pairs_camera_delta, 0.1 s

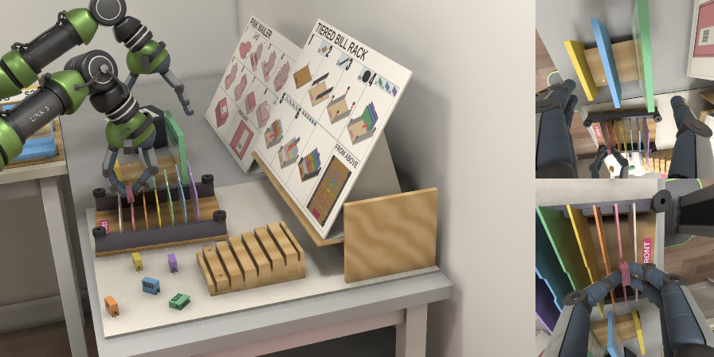R -262 17 1452, -9 91 41, -98 1 -22, 6, tips 0 -11 144, 12 12 146, -12 12 146. L -244 -145 1643, 5 91 41, 100 -5 -1, 126, tips 0 75 145, 12 -74 146, -12 -74 147. Base. Camera 691, -5 -91 -41

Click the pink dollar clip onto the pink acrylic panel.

R: position x=+0 y=+6 z=+4 grip=-6 thumb thumb_x=+0 thumb_y=+25 thumb_z=-14 index index_x=+0 index_y=-23 index_z=-11 middle middle_x=+0 middle_y=-23 middle_z=-11 | L: position x=+0 y=+0 z=+0 thumb thumb_x=+0 thumb_y=+0 thumb_z=+0 index index_x=+0 index_y=+0 index_z=+0 middle middle_x=+0 middle_y=+0 middle_z=+0 | base forward=+0 left=+0 turn_left=+0.0
